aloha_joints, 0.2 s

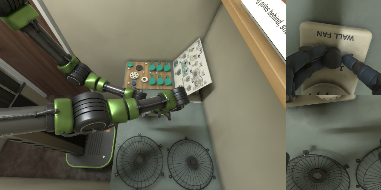R joints -22 54 24 15 -115 24, 617 26 188, 0 0 -100, 100 0 0, 126, tips 0 -75 146, 12 74 147, -12 74 147. L joints -16 12 72 -35 -96 -71, 516 156 48, 1 -5 -100, -4 100 -5, 23, tips 0 21 145, 12 -19 146, -12 -19 146. Torso joints 767. Base. Camera 545 -241 877, -1 51 -86, 100 3 0
[-0.280, 0.207, 1.259, -0.617, -1.668, -1.239, 0.18, 0.000, 0.021, 0.145, 0.012, -0.019, 0.146, -0.012, -0.019, 0.146, -0.386, 0.943, 0.424, 0.270, -2.014, 0.421, 1.00, 0.000, -0.075, 0.146, 0.012, 0.074, 0.147, -0.012, 0.074, 0.147, 0.767, 0.000, 0.000, 0.000]

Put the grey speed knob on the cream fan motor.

[-0.280, 0.206, 1.258, -0.617, -1.668, -1.239, 0.23, 0.000, 0.024, 0.145, 0.012, -0.022, 0.146, -0.012, -0.023, 0.146, -0.386, 0.943, 0.425, 0.270, -2.014, 0.421, 1.00, 0.000, -0.075, 0.146, 0.012, 0.074, 0.147, -0.012, 0.074, 0.147, 0.767, 0.000, 0.000, 0.000]
